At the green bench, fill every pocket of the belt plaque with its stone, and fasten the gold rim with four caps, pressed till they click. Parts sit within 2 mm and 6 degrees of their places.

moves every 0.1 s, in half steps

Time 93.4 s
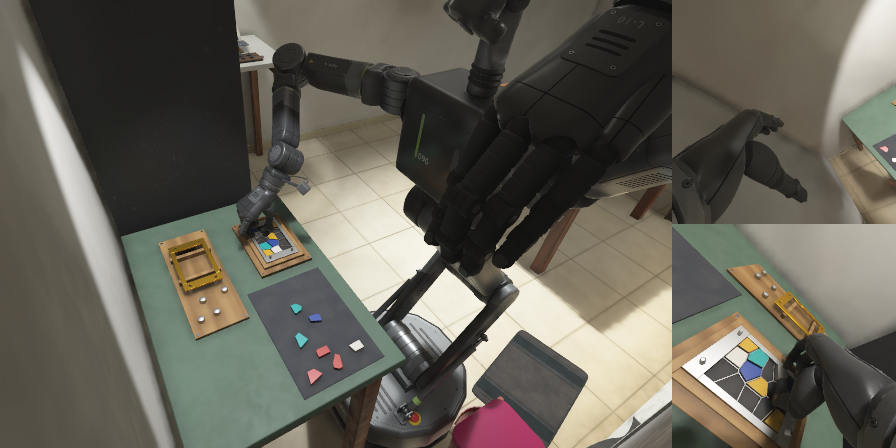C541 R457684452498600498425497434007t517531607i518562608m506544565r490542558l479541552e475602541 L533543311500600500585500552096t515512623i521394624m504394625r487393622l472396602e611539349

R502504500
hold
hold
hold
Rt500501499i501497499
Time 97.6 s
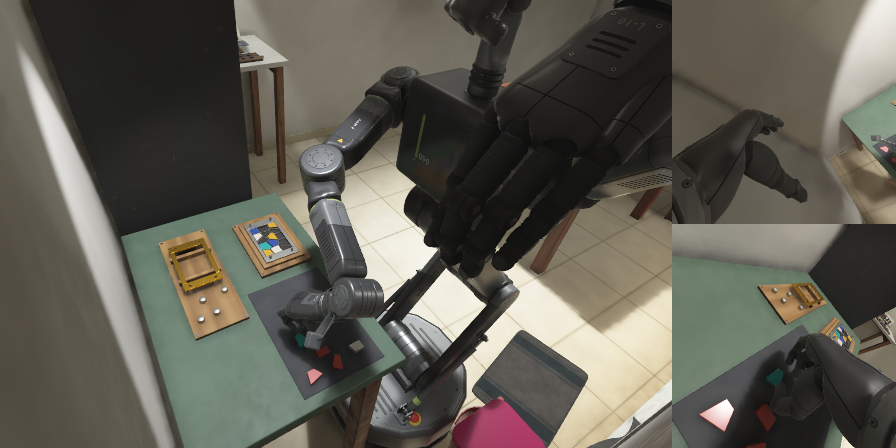C541 R492684377498600502417497556017t517524607i517570607m506543574r490540566l478539560e499620437 L532544310500600500585500552096t515512623i521394624m504394625r487393622l472396602e611539349

R501512502500502500500
R501514502
R501512502
hold
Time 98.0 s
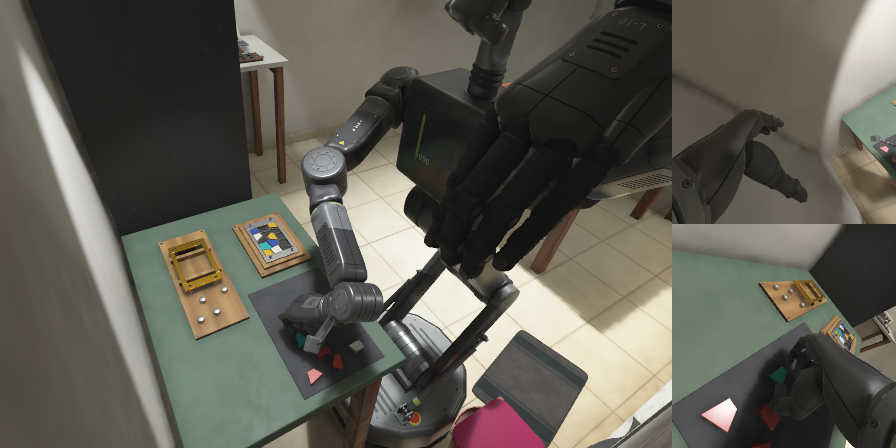C541 R492686377498600502418497557017t517524607i517570607m506543574r490540566l478539560e500622437 L532544310500600500585500552096t515512623i521394624m504394625r487393622l472396602e611539349

R500502502
R500500502
Rt500505500i500496501
R501498504
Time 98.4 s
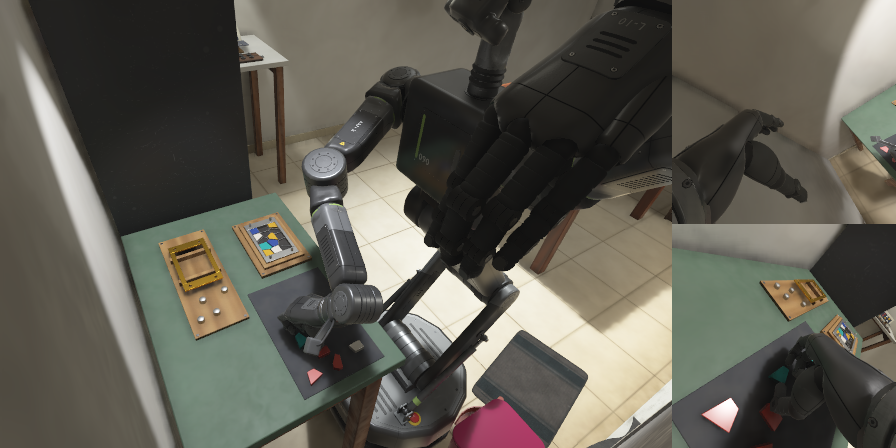C541 R492687377498600502418497557016t517525607i517569607m506543574r490540566l478539560e501622437 L532543310500600500585500552096t515512623i521394624m504394625r487393622l472396602e611539349

Ri500495501
Ri500495500
Rt500499500i500497500
Rt500499499i500497498l501500499
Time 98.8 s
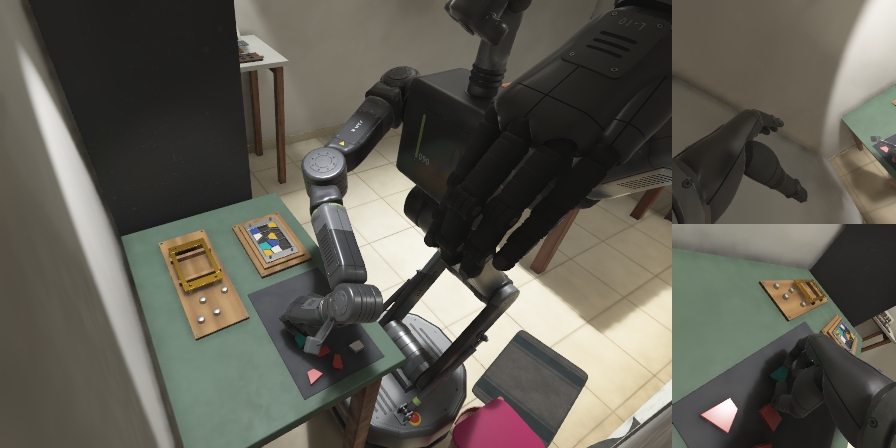C541 R492687377498600502418497557011t517528607i517565609m506543574r490540566l478539560e500622437 L532543310500600500585500552096t515512623i521394624m504394625r487393622l472396602e611539349

Rt500502498i501496497m500500497r500500497l501500497
hold
Rt501505499i501496499m500500497r500500497
Rm500500497r500500497l501501497
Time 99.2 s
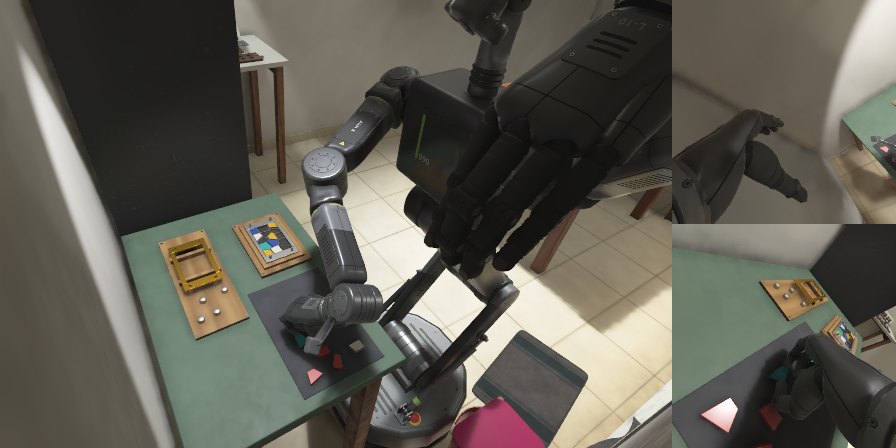C541 R492687377498600502418497557011t517528607i518565608m506543571r490540563l479539557e500622437 L532544310500600500585500552096t515512623i521394624m504394625r487393622l472396602e611539349

Rm500500497
Rt500504498m500500497r500500497
Rm500500497r500501497l500500498
R500496502
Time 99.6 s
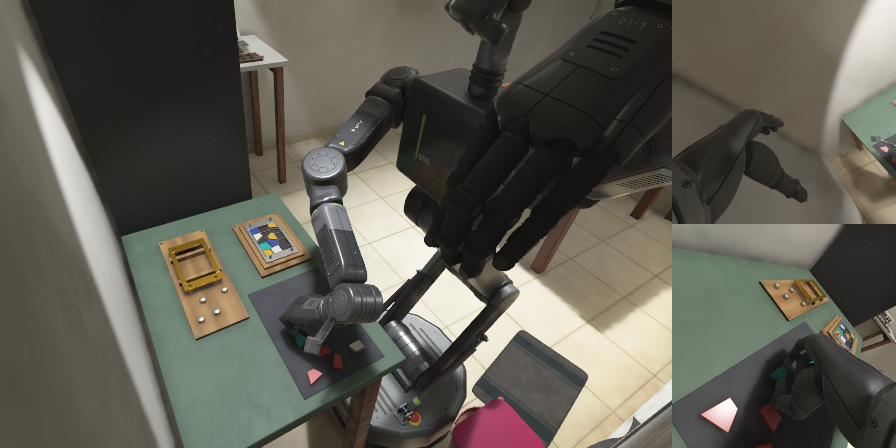C541 R492687377498600502418497557011t518528607i518565608m506543567r490541559l479540554e500622437 L532543310500600500585500552096t515512623i521394624m504394625r487393622l472396602e611539349

R500488502
R499476504500502500500m500501498r500501499l500501499
R499464512500508500500
R497456522500518500500
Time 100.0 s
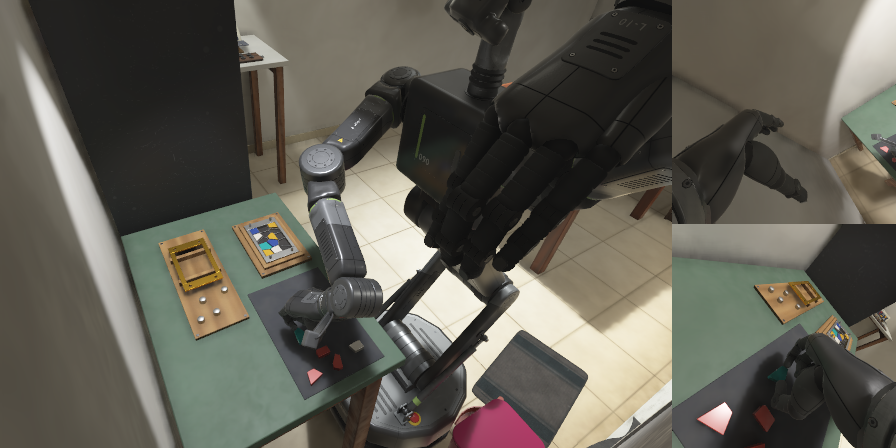C541 R492682378498600502420497560011t518528607i518565609m506544565r490542558l479541553e499620437 L532544310500600500585500552096t515512623i521394624m504394625r487393622l472396602e611539349

R492458543500534500500e474478512
R487468563500552500500e465462516
R484482576500564500500e460456523
R483492582502570500500e457464533
